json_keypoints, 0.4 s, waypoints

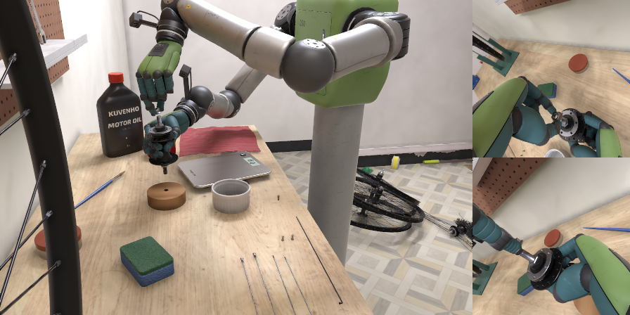R 593 198 143, 16 95 -26, 96 -21 -18, 2, tips 15 37 122, 23 53 124, 3 56 124, -10 43 55, -23 42 50. L 597 187 233, -5 -2 -100, -69 -73 5, 4, tips 16 -34 124, 16 -60 125, 7 -45 63, -10 -42 56, -22 -42 51. Camera 743 1043 469, -33 -86 -38, -93 36 0
{"right": {"points": [573.9, 84.0, 174.3, 582.9, 200.5, 145.1, 604.0, 195.8, 141.1], "thumb": [14.7, 37.3, 122.5], "index": [23.0, 52.6, 124.2], "middle": [3.3, 55.9, 124.2], "ring": [-9.9, 43.4, 55.3], "little": [-22.8, 42.0, 50.3]}, "left": {"points": [603.3, 189.7, 352.5, 589.1, 178.7, 233.2, 605.6, 196.1, 232.1], "thumb": [15.5, -33.7, 123.7], "index": [15.5, -60.4, 125.2], "middle": [6.6, -45.0, 62.5], "ring": [-10.1, -41.9, 56.3], "little": [-22.0, -41.7, 50.8]}}

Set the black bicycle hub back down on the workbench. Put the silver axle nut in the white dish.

{"right": {"points": [573.9, 83.7, 174.8, 583.9, 200.0, 145.2, 603.1, 195.7, 141.5], "thumb": [17.7, 59.3, 113.5], "index": [20.5, 40.4, 119.0], "middle": [4.9, 41.6, 115.8], "little": [-21.5, 41.3, 50.9]}, "left": {"points": [604.7, 191.0, 372.3, 591.5, 180.9, 253.0, 605.2, 195.4, 252.0], "thumb": [16.5, -36.7, 122.7], "index": [15.5, -57.4, 124.2], "middle": [6.6, -44.0, 65.0], "ring": [-10.1, -42.1, 58.0], "little": [-21.0, -41.3, 52.3]}}
